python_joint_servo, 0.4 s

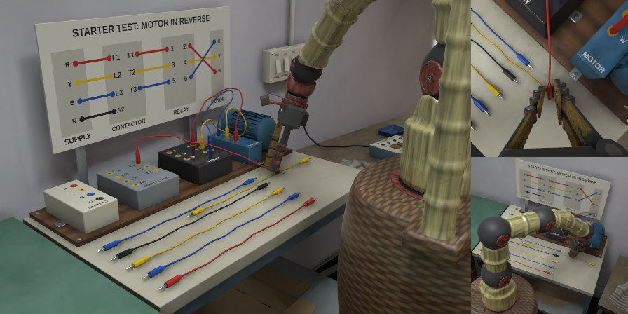R joints 29 3 91 40 24 44 88, 577 -216 35, 20 21 -96, 72 -70 0, 20. Torso joints 310. Base. Camera -239 847 561, 63 -69 -35, -74 -67 -1
arm.servo_j([0.512, 0.046, 1.589, 0.699, 0.419, 0.775, 1.534])
arm.gripper.move(0.020)
torso.move(0.310)
base.move(0.000, 0.000, 0.000)

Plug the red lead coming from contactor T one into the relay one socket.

arm.servo_j([0.509, 0.054, 1.590, 0.697, 0.422, 0.766, 1.532])
